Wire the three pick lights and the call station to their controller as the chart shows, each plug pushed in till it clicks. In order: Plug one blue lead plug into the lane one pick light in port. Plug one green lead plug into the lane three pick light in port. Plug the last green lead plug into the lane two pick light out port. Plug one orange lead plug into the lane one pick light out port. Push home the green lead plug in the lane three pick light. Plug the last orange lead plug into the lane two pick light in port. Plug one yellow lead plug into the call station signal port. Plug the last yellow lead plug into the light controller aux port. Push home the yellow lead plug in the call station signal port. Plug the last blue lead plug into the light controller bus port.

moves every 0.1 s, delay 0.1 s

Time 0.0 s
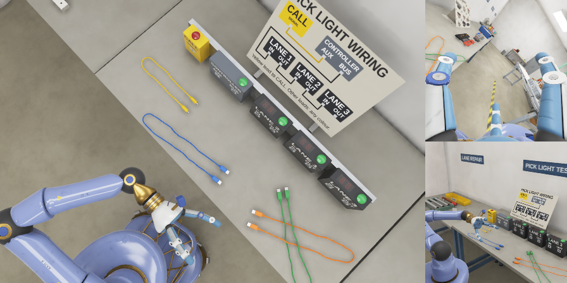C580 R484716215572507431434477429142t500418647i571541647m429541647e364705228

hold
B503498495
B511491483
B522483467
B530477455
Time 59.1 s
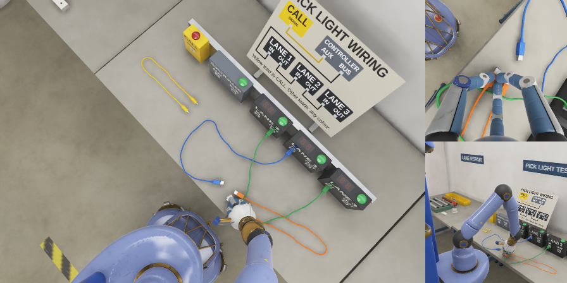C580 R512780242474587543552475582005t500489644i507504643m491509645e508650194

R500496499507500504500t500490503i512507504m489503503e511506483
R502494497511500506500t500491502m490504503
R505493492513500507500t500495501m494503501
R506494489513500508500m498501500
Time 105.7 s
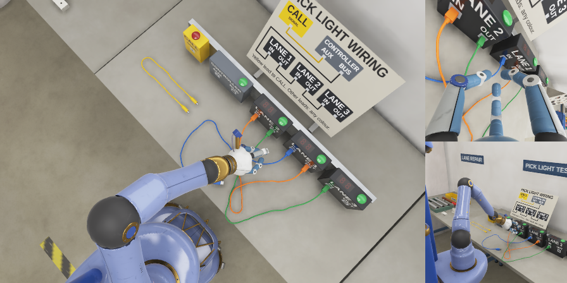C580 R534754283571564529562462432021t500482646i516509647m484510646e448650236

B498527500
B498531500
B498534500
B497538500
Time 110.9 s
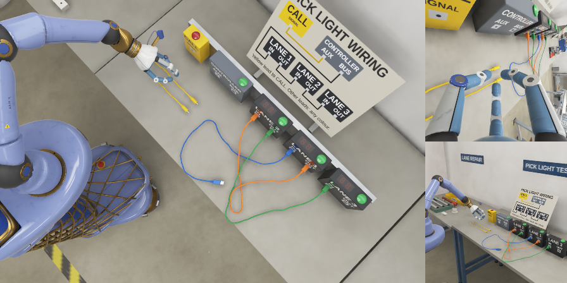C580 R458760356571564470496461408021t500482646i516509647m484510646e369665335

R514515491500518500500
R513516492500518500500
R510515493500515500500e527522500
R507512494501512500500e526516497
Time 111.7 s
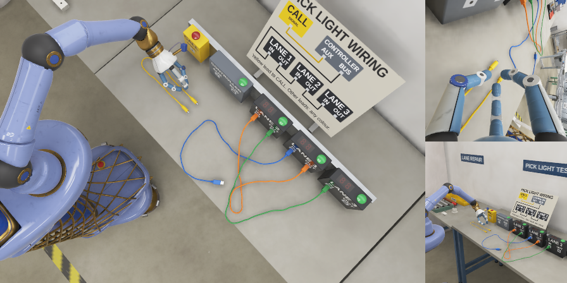C580 R466770350554564445461462416021t500482646i516509647m484510646e387682337

hold
hold
R504502495
R509505490
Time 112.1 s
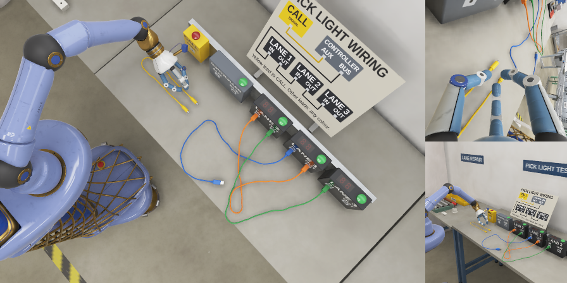C580 R466771350554564445461462416021t500482646i516509647m484510646e387682337

R514511486
R516516483
R514519485
R509519489
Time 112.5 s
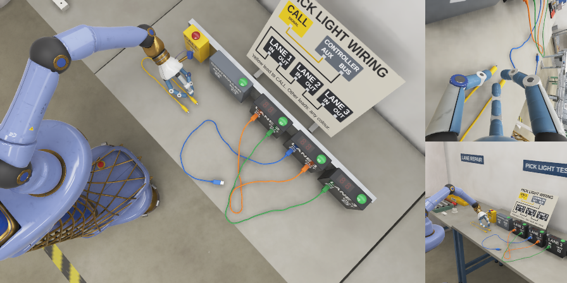C580 R472776344554564445460462417021t500482646i516509647m484510646e391684336

R505514494
R502508497
R501503500
R500502500
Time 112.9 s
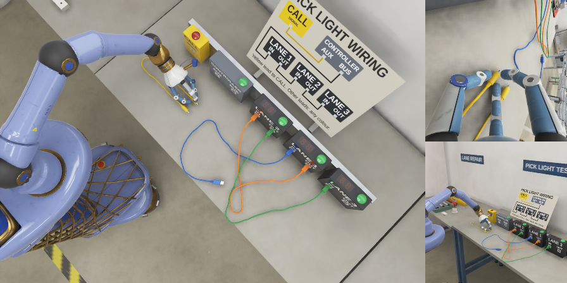C580 R475781341554564445460462416021t500482646i516509647m484510646e393688336

Rt500498501
hold
Rt500501501i498499500m501498500
Rt500503501i496498500m503497500
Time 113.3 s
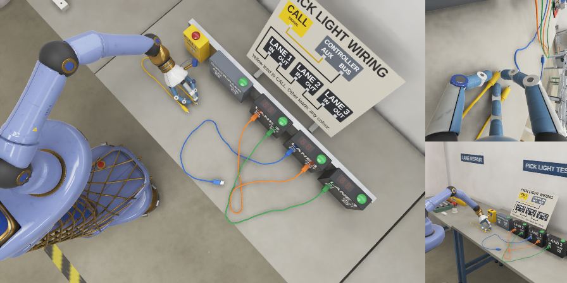C580 R475782341554564446461462416020t500483646i516509647m484510646e393688336

R500502500t500504501i496498500
Ri496498500m503498500
Rt500501499i497498498m502498498
Rt500503497i494497496m506495496
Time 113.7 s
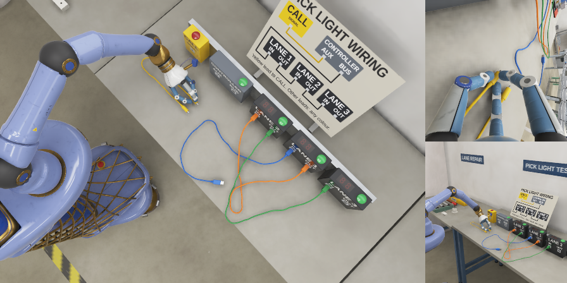C580 R475782341554564446461462416013t500487647i512507647m487509647e393689336

R499501499
Rt500504498i496498498m506495497
Rt500502500i500500501m503496499
Ri502501501m502496499
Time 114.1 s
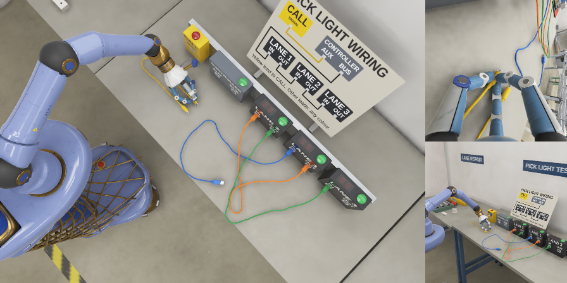C580 R475782341554564445461462416007t500488645i506504643m488509646e393689336

Ri502501501
hold
Rm503495498
R500499500t500503499i499499500m504494498
R499494501i498499499m505494497
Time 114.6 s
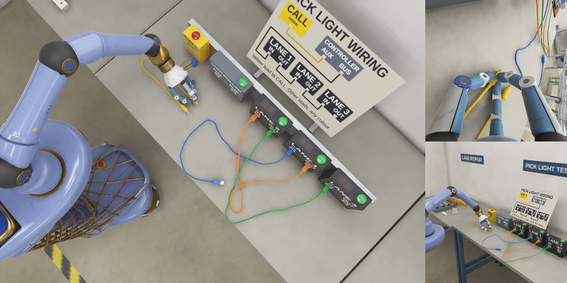C580 R474782341554564445461462416009t500488646i508505644m488509646e393689336

R498487504500499500500
R494480508500495500500t500503499i501500501m502496499e488483501
R491476513500489500500e481476501
R488474519500485500500e476472500
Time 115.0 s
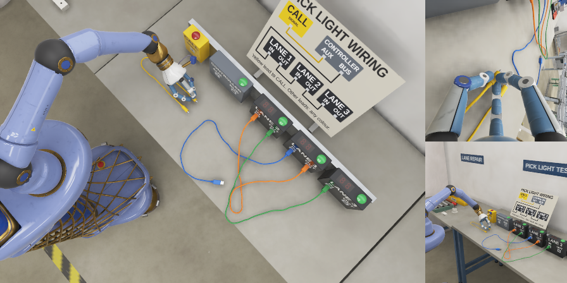C580 R473777343555564447463462415008t500487646i507504644m488508646e391684336

R486474523499483500500m503496498e477472498
R485476526499481500500e477473496
R485479528500481500500e478476495
R485479529500481500500e479479495
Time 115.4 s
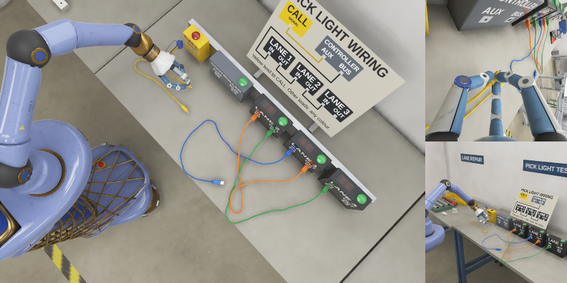C580 R469768351565564460482462409009t500487647i508504645m487508647e381672335

R486480529500482500500e482480494
R486480530500482501500e484481493
R487480530500481501500
R488480530500481500500
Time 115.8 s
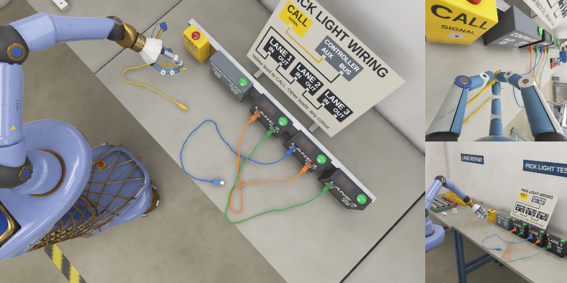C580 R462758366574564482512462408009t500487647i508504645m487508647e373664333

R489480531500481500500
R490481532500481500500
R492483532501482500500
R495487529501486500500
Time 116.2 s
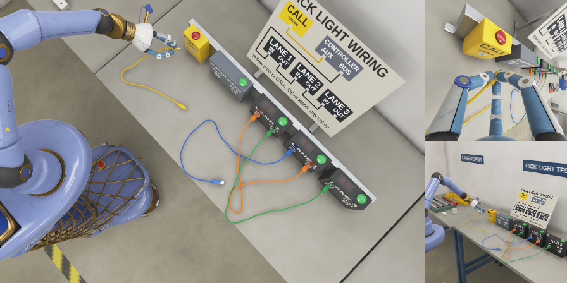C580 R457749380576564504537461415009t500487647i508504645m487508647e369657329

R498491525500492500500
R500495518500496500500
R501498512
R501499506
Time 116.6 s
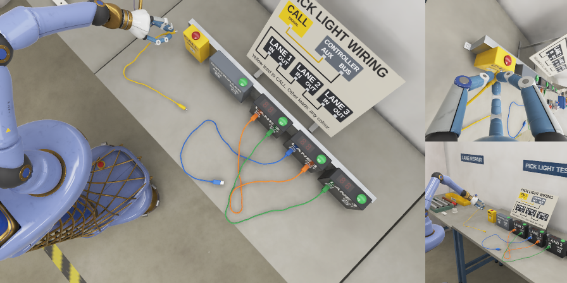C580 R455745391575564514548461421009t500487647i508504645m487508647e370657328

R500499503
hold
hold
hold
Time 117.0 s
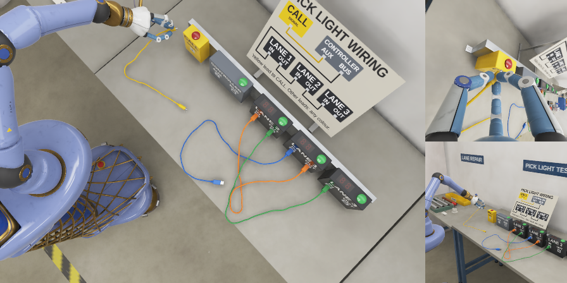C580 R455745393575564515549462421009t500487647i508504645m487508647e371658329

R506500501500500499500
R513500503
R522504504501501498500
R526508504501501496500
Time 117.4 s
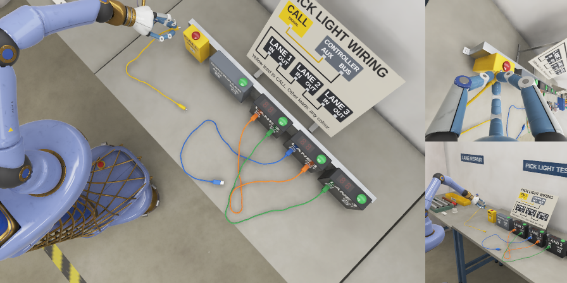C580 R458745394576564515548461421009t500487647i508504645m487508647e372659329

R518509504
R508509502501500498500
R502508500
R500508499500500499500
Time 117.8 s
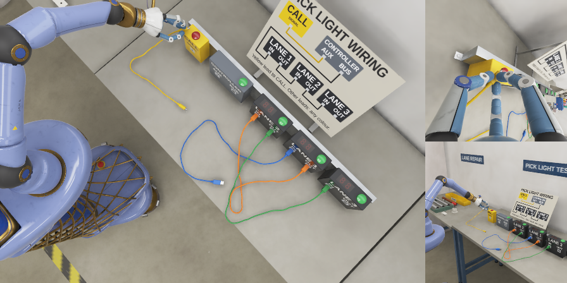C580 R466749395578560515546460420009t500487647i508504645m487508647e375665333

R500508499500500496500e487510510
R499507500501500492500
R498507500502500489500
R498507500502500487500
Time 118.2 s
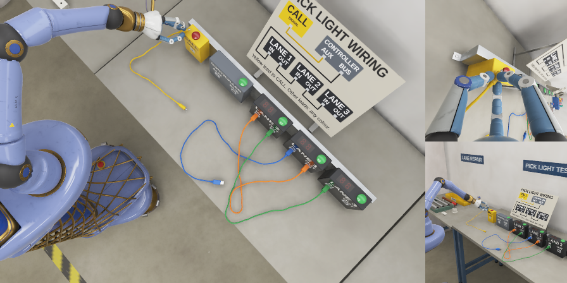C580 R465751395583554515542458420009t500488646i509505645m489509646e370669337

R498508499502500485500i499500499m500494499
R498505500503500485500i496499498m500494499
R498503500502500490500t500503498m502495498
Ri493497496m503497498
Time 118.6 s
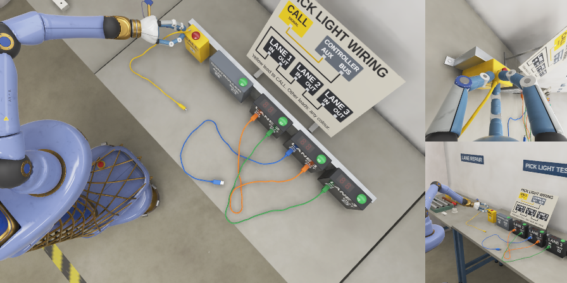C580 R465753395592536517534453418011t500488646i512507646m487506646e358680344

Rm504498498
Rt500501499i494496497m504499498
R499500500m504500498
R495496499
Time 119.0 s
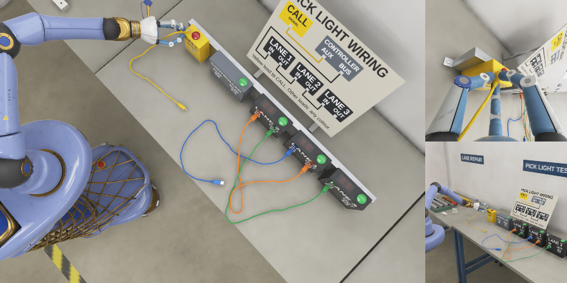C580 R465753395592534517533453418010t500488645i512506646m487506646e356682345

R489493498500499500500m504500499
R484493493500494501500t500501500m503501500
R481497488499490502500i494498497
R484504480499488503500e491481491
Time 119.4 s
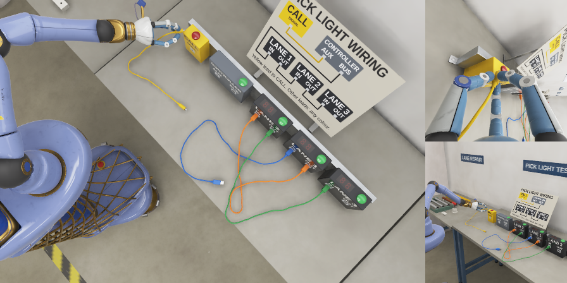C580 R460751393591535523538453420010t500487646i510505645m487508647e352679344

R489512475498486504500m503498498
R495517473498484504500m504498498
R500518472499482504500t500502499
R505520473498481505500t500503499m505497498
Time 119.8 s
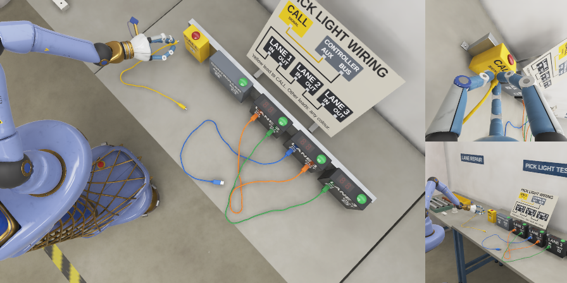C580 R455756383583540540556453432010t500487646i509505645m487508647e355669339

R508522475498481505500
R509521482498483504500
R509518489499487503500
R508513494499491503500m505497497
